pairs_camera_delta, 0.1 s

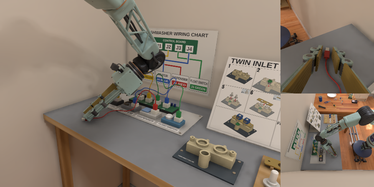R -204 78 810, -74 68 3, -26 -33 91, 31. Base. Camera 379, 3 -94 -33

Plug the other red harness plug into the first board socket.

position x=+0 y=+0 z=+0 rotation rx=-0.1 ry=+0.0 rz=+0.1 grip=-31 | base forward=+0 left=+0 turn_left=+0.0
